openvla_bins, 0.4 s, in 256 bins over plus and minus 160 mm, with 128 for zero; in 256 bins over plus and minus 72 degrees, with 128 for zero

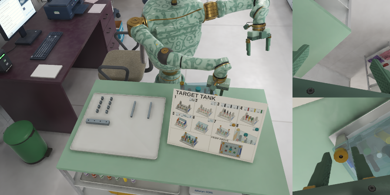R 382 -11 1261, 8 68 73, -94 -20 29, 36. L 639 -265 1310, 18 89 41, 96 -26 14, 110. Base. Camera 1056, -8 -68 -73

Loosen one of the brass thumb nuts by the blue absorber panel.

128 128 128 135 186 190 85 128 128 128 128 128 128 255 128 128 128
